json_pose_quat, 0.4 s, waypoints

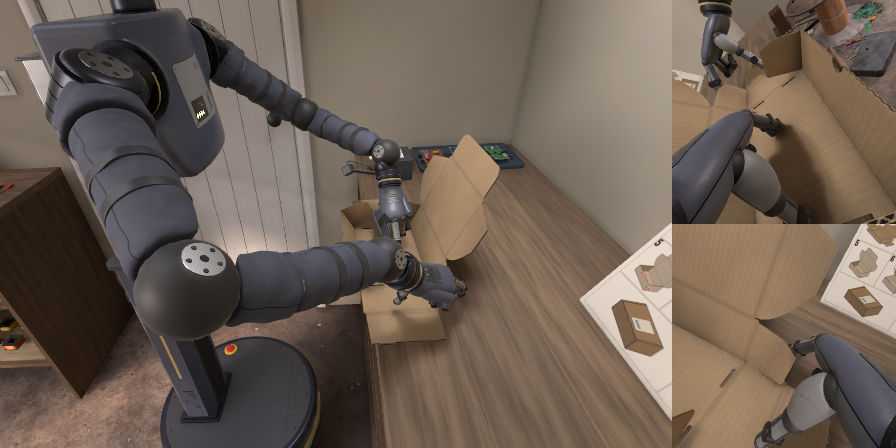R 550 -189 896, 0 34 -94, 99 12 4, 96, tips 15 -12 123, 24 106 124, 7 107 126, -10 40 66, -21 39 60. L 498 35 874, 2 -3 -100, -9 100 -3, 96, tips 15 14 121, 24 -106 124, 6 -107 125, -10 -40 66, -21 -39 60. Base. Camera 398 -736 1439, -3 83 -55, 100 0 -5
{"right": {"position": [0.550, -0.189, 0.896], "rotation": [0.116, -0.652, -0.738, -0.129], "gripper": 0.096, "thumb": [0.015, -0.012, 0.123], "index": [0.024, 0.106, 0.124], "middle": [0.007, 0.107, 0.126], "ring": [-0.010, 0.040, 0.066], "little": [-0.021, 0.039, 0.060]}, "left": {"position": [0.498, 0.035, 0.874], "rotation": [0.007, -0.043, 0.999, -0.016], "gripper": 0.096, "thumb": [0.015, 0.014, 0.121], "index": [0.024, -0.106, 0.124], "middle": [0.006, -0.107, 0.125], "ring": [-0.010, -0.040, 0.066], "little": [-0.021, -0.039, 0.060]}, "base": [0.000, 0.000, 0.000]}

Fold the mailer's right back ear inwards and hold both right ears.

{"right": {"position": [0.526, -0.198, 0.908], "rotation": [0.025, -0.480, -0.875, -0.058]}, "left": {"position": [0.497, 0.037, 0.854], "rotation": [0.000, -0.043, 0.999, -0.008], "gripper": 0.090, "thumb": [0.014, 0.008, 0.123], "index": [0.024, -0.105, 0.124], "middle": [0.004, -0.108, 0.127], "ring": [-0.010, -0.041, 0.066]}}
